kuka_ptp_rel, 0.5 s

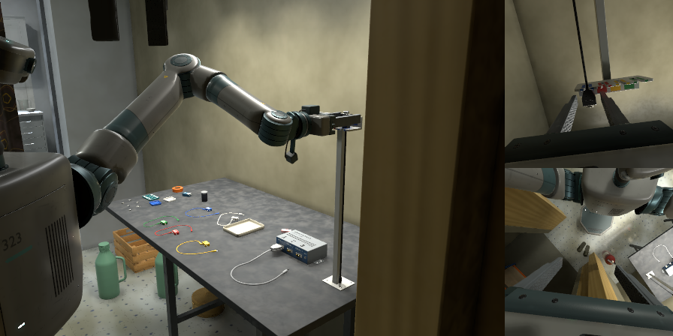R joints 163 19 -108 80 -23 111 -117, 354 -79 737, 0 0 -100, 0 100 0, 128. L joints -21 123 15 121 20 -84 113, 639 617 548, 69 72 0, -72 69 0, 56. Torso joints 740. Base. Camera 557 -544 703, -15 96 -25, 99 15 -2

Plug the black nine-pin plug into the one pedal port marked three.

L: PTP_REL {A1 0.11, A2 -0.02, A3 0.00, A4 0.00, A5 0.13, A6 0.07, A7 -0.12}
L: GRIP(0.2)
